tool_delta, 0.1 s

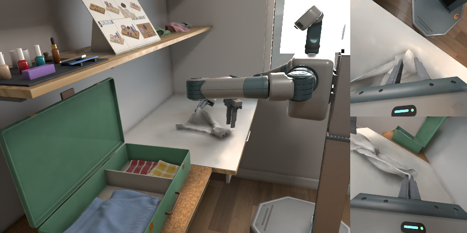R 106 666 1717, -54 30 -79, -82 -38 42, 3. L 286 668 1467, -6 100 3, 34 5 -94, 39. Base. Camera 738, -2 38 93, 100 7 0

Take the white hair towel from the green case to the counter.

R500500500500500500498 L488502459500500517501 B500500500
